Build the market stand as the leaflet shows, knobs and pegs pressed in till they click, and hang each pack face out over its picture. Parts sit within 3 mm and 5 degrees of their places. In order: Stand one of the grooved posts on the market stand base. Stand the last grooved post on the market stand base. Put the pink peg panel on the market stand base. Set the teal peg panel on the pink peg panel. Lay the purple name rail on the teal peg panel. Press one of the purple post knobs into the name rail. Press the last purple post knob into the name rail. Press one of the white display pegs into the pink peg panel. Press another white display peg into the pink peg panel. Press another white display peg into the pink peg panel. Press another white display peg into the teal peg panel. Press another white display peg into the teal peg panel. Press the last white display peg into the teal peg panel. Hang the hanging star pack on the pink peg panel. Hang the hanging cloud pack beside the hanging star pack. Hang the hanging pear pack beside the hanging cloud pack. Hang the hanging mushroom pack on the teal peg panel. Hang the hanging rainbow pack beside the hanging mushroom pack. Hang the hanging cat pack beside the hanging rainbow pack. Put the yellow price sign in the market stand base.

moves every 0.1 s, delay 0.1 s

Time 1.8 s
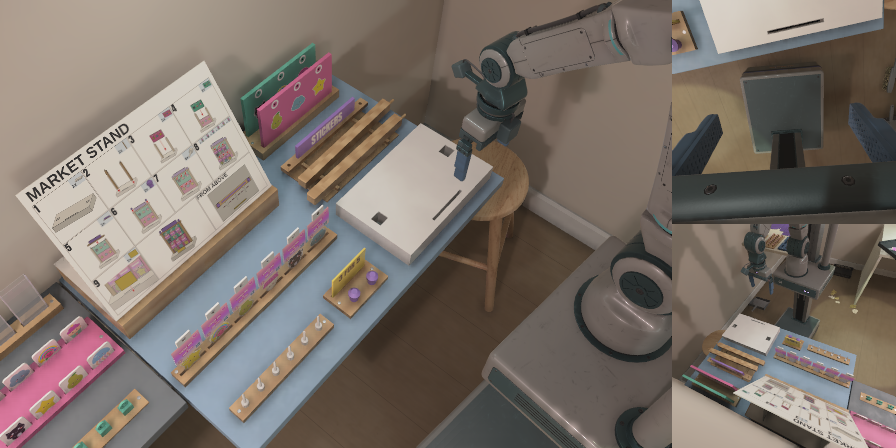C556 R565738441499600500571500570110e610623385

B440497562
B440497562
B445497557
B456498547
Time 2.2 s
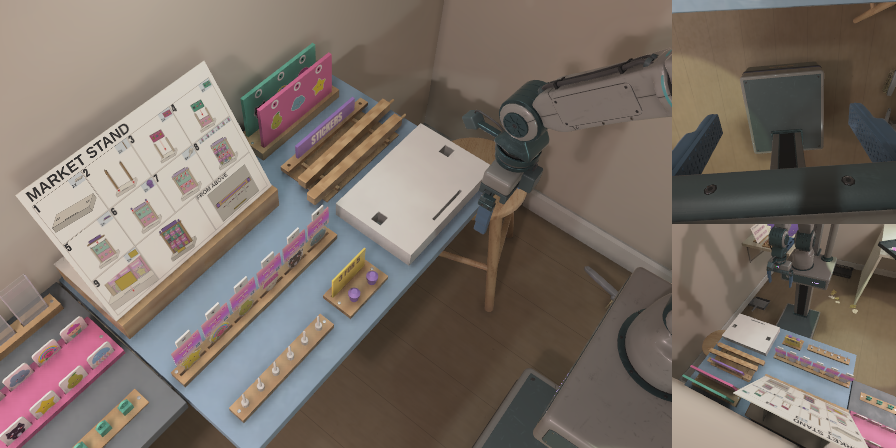C556 R571738412499600501558500581110e624623365

B470499530
R499500502 B488500512
R499501503 B503500501
B517500497
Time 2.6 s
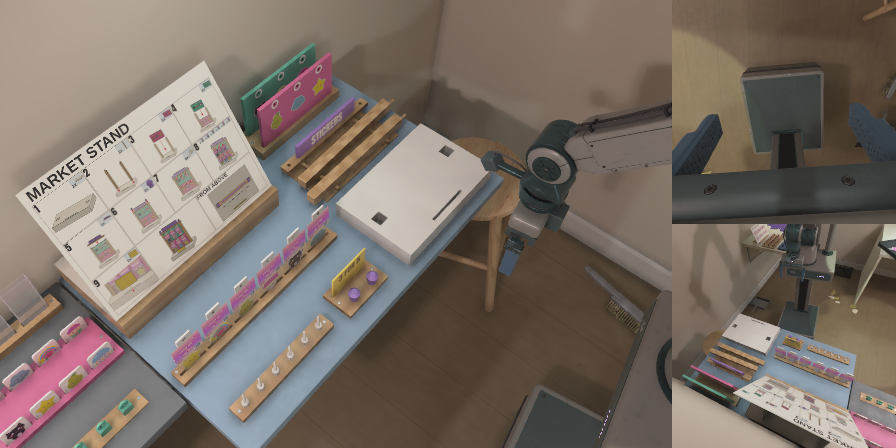C556 R575738400499600501552500586110e629623359

B528500497
B539500497
B549499497
B557499496
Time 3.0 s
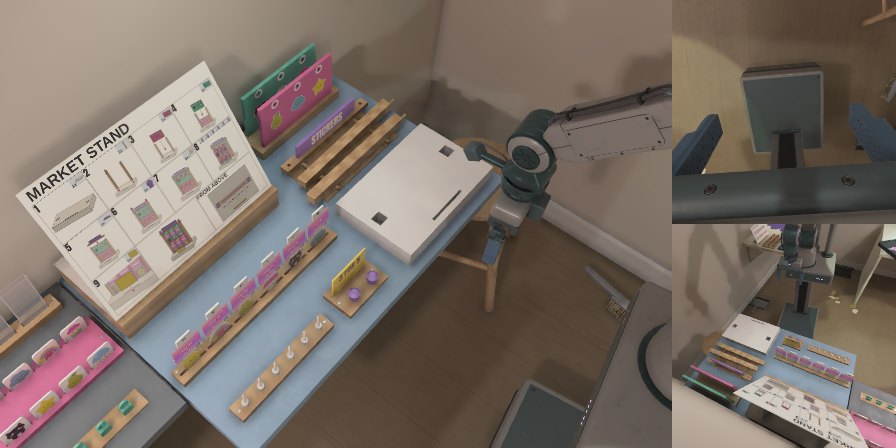C556 R565738407499600501552500585110e617623367

B564499496
B568500497
B571500496
B572500495
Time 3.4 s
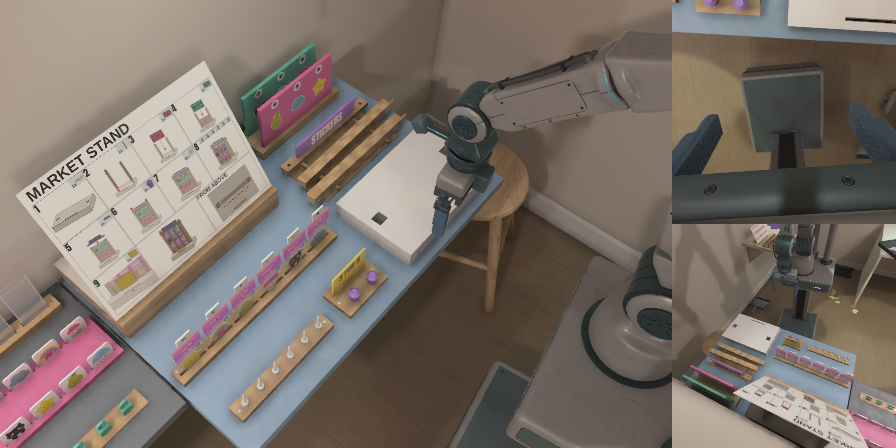C556 R544738422499600500554500584110e594623382

B571499494
B567499494
B562499495
B555500498
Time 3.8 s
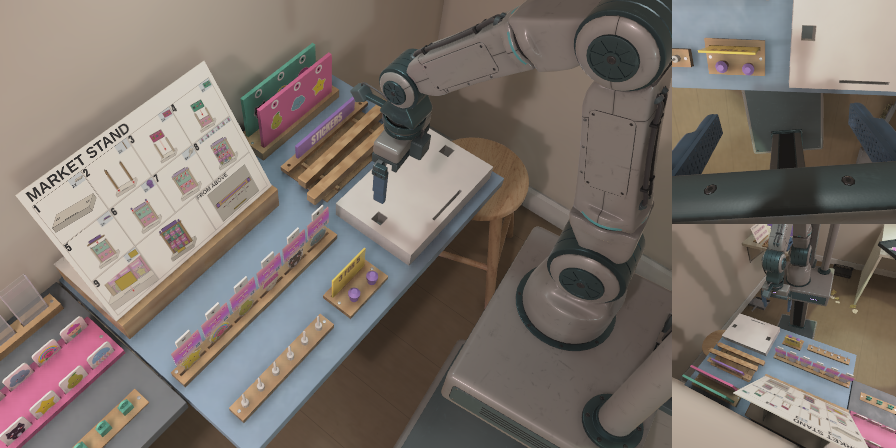C556 R521738439499600500555500583110e572623398

B546500498
B536500498
B525500498
B513500499
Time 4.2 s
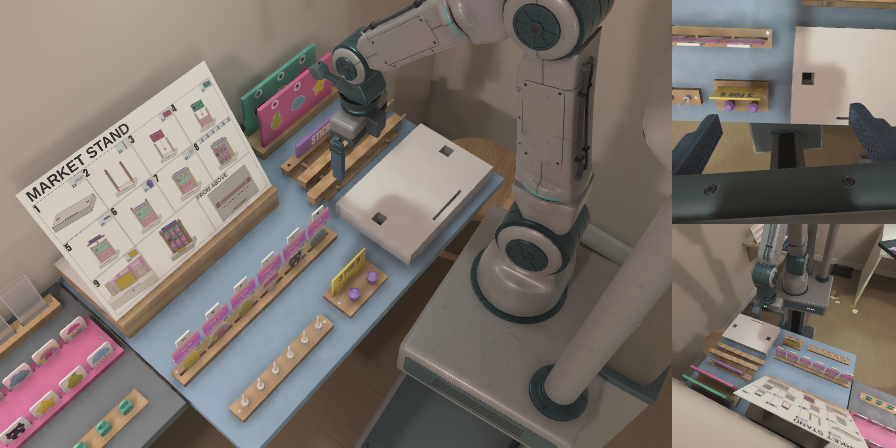C556 R507738450499600500556500583110e558623407

R501499499
hold
hold
hold
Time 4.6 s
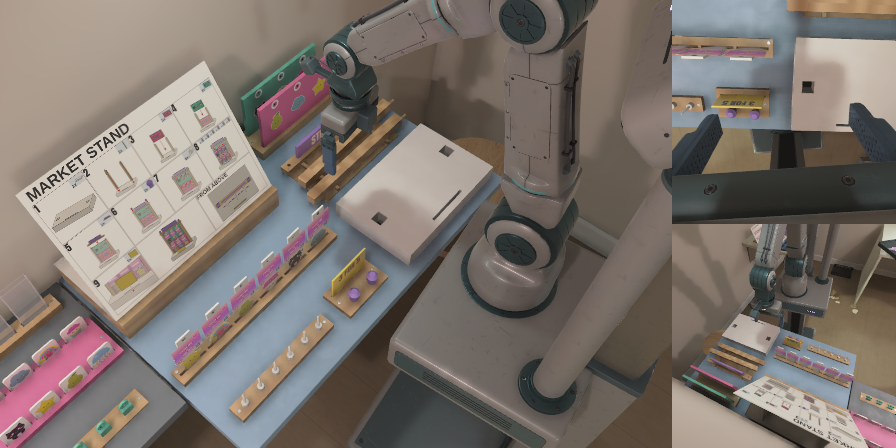C556 R505738450499600500556500583110e558623407

hold
hold
R501503504500497501460
R501506509499493502460
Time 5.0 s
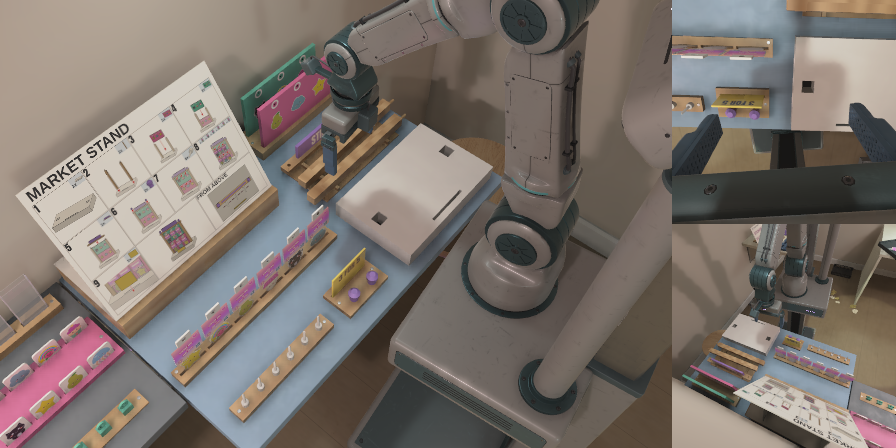C556 R505738451499600500555500583110e558623407

R501510515498488504460
R501512518498485505464
R502514520498483506500
R502514521498482506500
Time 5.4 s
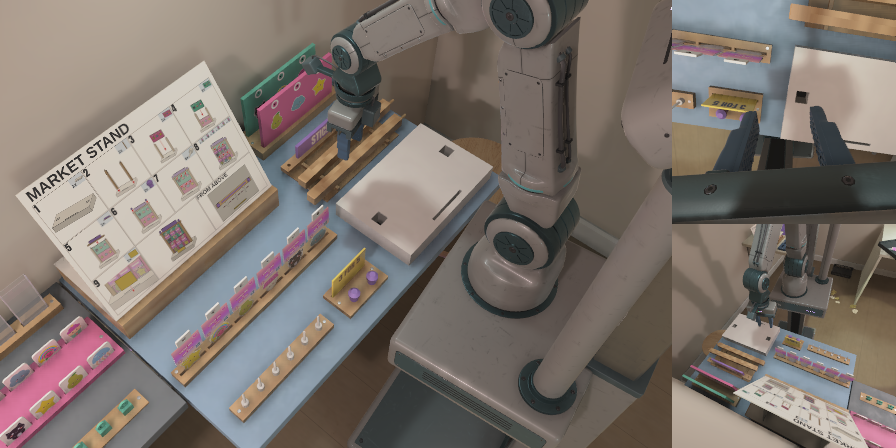C556 R506742457494600498540505591034e555624413

R501514522498481506500
R501514522498481506500
R502515522498482507500
R502515522497482507500
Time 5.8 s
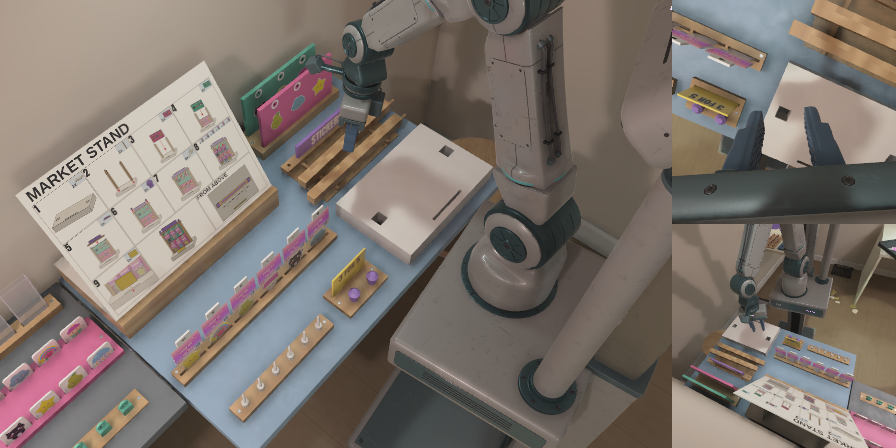C556 R507748466487599492515510598034e552627423

R502515523497482507500
R502515524498482507500
R503516524498482508500
R503516524498482508500
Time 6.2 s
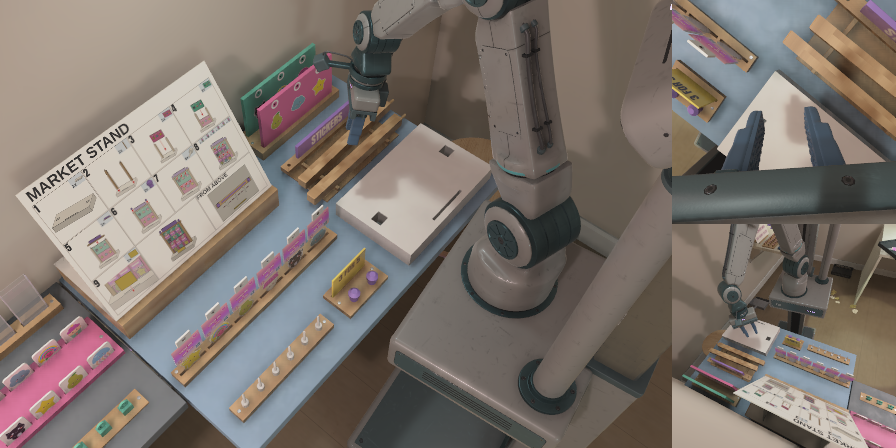C556 R508755475480597485489513599034e552633436

R503517525497483508500
R503517526497483509500
R503518527497483509500
R503518528497484510500
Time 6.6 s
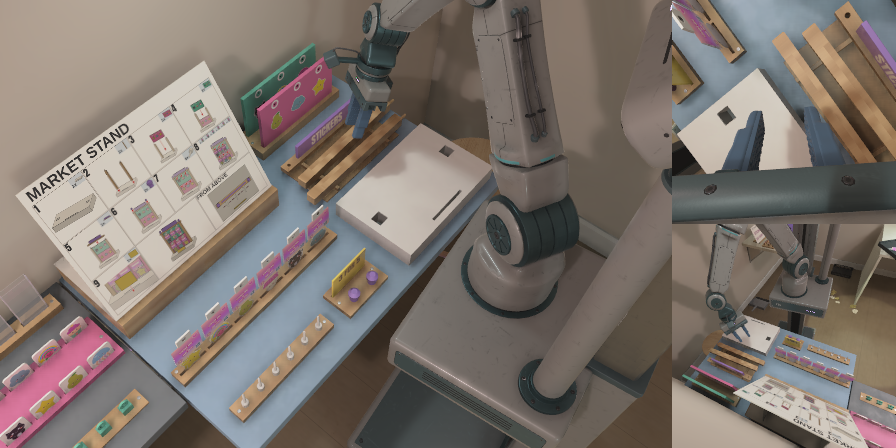C556 R509761485474593475464514592034e554642451

R503519529497485511500
R504520531497485512500
R504521533496486512500
R503522534495487513500
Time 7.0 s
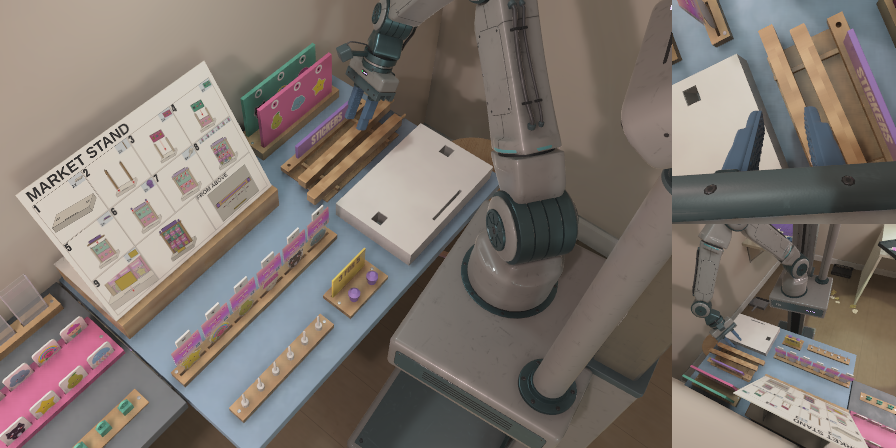C556 R510769498467588465443511581034e559655467

R503522535495488514500
R504522535495488514500
R504525534495489513500
R503528530495490512500
